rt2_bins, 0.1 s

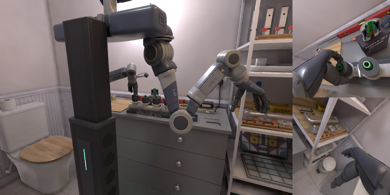R 209 -565 188, 0 1 -100, 50 -87 -1, 96, tips 15 -12 123, 21 106 124, 4 106 125, -13 107 122, -28 104 102. L 417 133 125, 0 0 -100, -86 -51 1, 59, tips 15 -10 124, 23 -84 126, 7 -84 126, -10 -40 66, -21 -39 59. Base. Camera -524 -485 388, 85 47 -24, 48 -88 -1

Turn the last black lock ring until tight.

0 128 128 128 128 128 128 0 128 128 128 128 128 128 128 128 128 128 128 128 128 128 128 128 128 129 128 127 125 122 128 128 128 128 128 128 128 128 128 128 128 128 128 128 128 128 128 128
